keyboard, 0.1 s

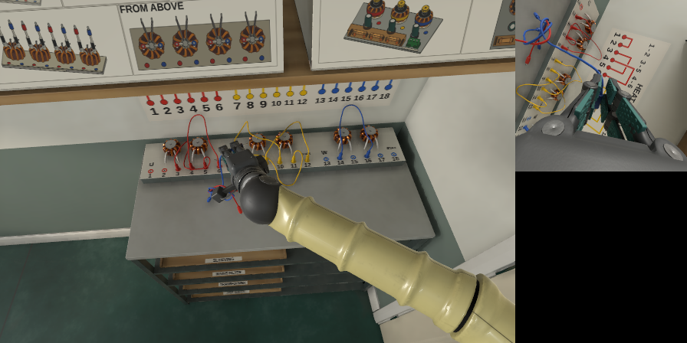R -80 602 447, -34 47 82, -22 -88 42, 11. Base. Camera 965, -2 84 54, 100 3 0

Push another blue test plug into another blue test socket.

> r20 s2 i2 e1 j5 x4
